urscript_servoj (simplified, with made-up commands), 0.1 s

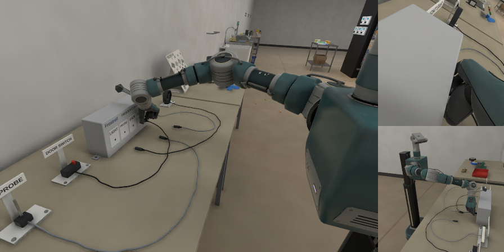R joints 98 32 -121 58 72 -80 126, 701 -344 43, 20 0 -98, -2 -100 0, 0, tips 15 38 104, 18 59 108, 7 45 62, -10 43 56, -22 42 51. Torso joints 644. Base. Camera 258 410 478, 26 -85 -46, -95 -30 3
servoj([1.7146, 0.5521, -2.1120, 1.0171, 1.2572, -1.4010, 2.1992])
rq_move(255)
set_thumb([0.015, 0.038, 0.104])
set_index([0.018, 0.059, 0.108])
set_middle([0.007, 0.045, 0.062])
set_ring([-0.010, 0.043, 0.056])
set_little([-0.022, 0.042, 0.051])
set_torso([0.644])
set_base([0.000, 0.000, 0.0000])

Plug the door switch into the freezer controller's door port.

servoj([1.7161, 0.5516, -2.1128, 1.0173, 1.2581, -1.3955, 2.1900])
rq_move(254)
set_thumb([0.016, 0.038, 0.104])
set_index([0.018, 0.060, 0.108])
set_middle([0.007, 0.044, 0.063])
set_ring([-0.010, 0.042, 0.056])
set_little([-0.021, 0.041, 0.052])
set_base([0.000, 0.000, 0.0016])
